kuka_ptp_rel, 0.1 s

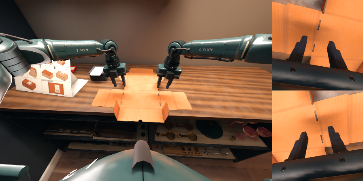R joints 110 26 -117 80 -66 72 46, 538 -128 989, 1 10 -99, 0 -100 -10, 44. L joints 104 28 -108 80 -71 77 48, 538 121 990, 1 -12 -99, 0 -99 12, 44. Torso joints 395. Base. Head 3 42. Camera 113 4 1330, 74 4 -67, 5 -100 0

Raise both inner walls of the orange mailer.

R: PTP_REL {A1 -0.21, A2 3.28, A3 -0.72, A4 1.74, A5 -1.10, A6 -0.52, A7 -1.47}
L: PTP_REL {A1 -0.42, A2 3.30, A3 -0.49, A4 1.51, A5 -0.83, A6 -0.38, A7 -1.76}
